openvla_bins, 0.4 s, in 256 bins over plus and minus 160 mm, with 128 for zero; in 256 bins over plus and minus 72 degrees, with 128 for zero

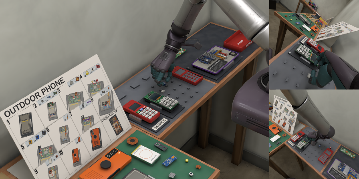R 116 -20 1781, -2 84 54, -64 40 -66, 9, tips 17 30 106, 18 63 108, 6 43 74, -10 40 66, -22 39 60. Base. Camera 1071, -2 -81 -58

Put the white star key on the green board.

125 139 146 127 128 128 18 128 130 128 128 127 128 128 129 128 129 128 127 129 128 128 128 128 128
